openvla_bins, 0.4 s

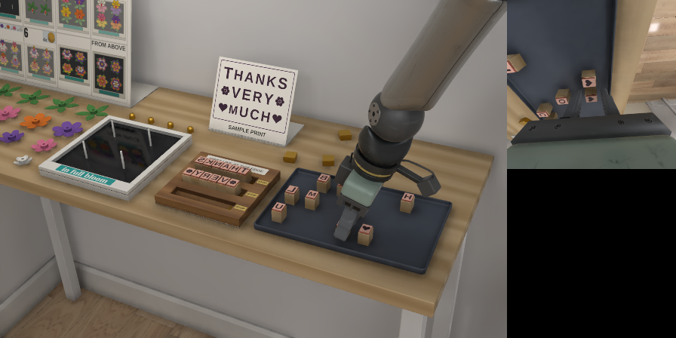R 151 89 1090, -22 74 64, -44 50 -74, 35. Base. Camera 705, -4 -84 -55

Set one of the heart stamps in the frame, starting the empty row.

128 128 128 128 127 127 0 128 128 128
